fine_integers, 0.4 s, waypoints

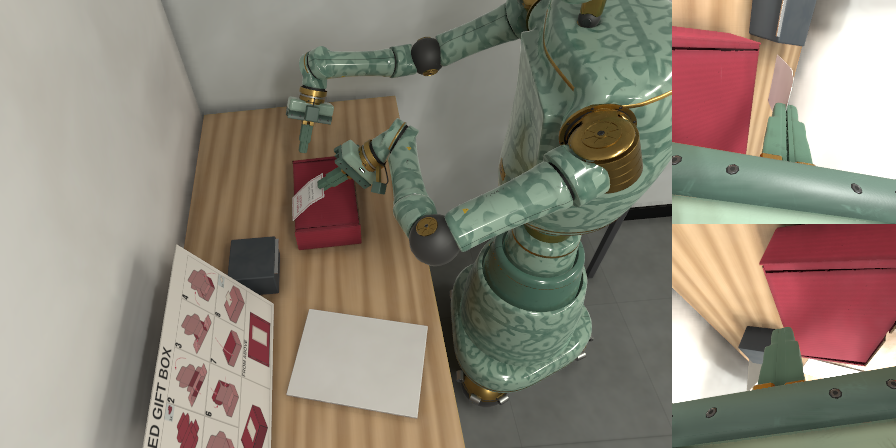R 637 -94 148, 23 53 -82, -93 -13 -34, 0. L 567 70 187, 83 10 -55, 54 6 84, 0. Base. Camera 414 914 1099, 10 -62 -78, -99 -6 -8
63735,-9441,14838,-19957,15787,2080,0,56749,6951,18652,15441,17311,9449,0,0,0,0

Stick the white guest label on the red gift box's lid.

63778,-7664,14720,-19884,15872,2054,0,55167,-2148,17535,15980,18167,8694,0,-2,2,0
